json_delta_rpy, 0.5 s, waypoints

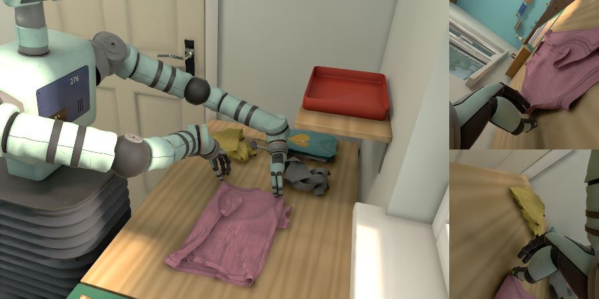R 434 258 30, 30 -4 -95, 10 100 -1, 18, tips 13 24 105, 18 55 105, 3 55 105. L 614 232 26, 19 -23 -95, -20 94 -27, 21, tips 13 -23 105, 18 -56 106, 3 -56 105. Base. Camera 719 -689 723, -24 82 -52, 95 30 2

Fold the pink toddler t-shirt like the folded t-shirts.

{"right": {"position": {"x": 16.0, "y": -54.9, "z": 53.0}, "rotation": {"roll": 1.8, "pitch": 6.4, "yaw": -15.8}, "grip": 0.32, "thumb": {"thumb_x": -0.1, "thumb_y": -4.4, "thumb_z": 0.0}, "index": {"index_x": 0.0, "index_y": 3.5, "index_z": 0.0}, "middle": {"middle_x": 0.0, "middle_y": 3.5, "middle_z": 0.0}}, "left": {"position": {"x": 15.8, "y": -13.4, "z": 40.0}, "rotation": {"roll": 10.5, "pitch": 2.0, "yaw": -0.1}, "grip": 0.32, "thumb": {"thumb_x": 0.0, "thumb_y": 2.3, "thumb_z": 0.0}, "index": {"index_x": 0.0, "index_y": -1.4, "index_z": 0.1}, "middle": {"middle_x": 0.0, "middle_y": -1.9, "middle_z": 0.1}}, "base": {"forward": 0.0, "left": -0.1, "turn_left": 0.0}}
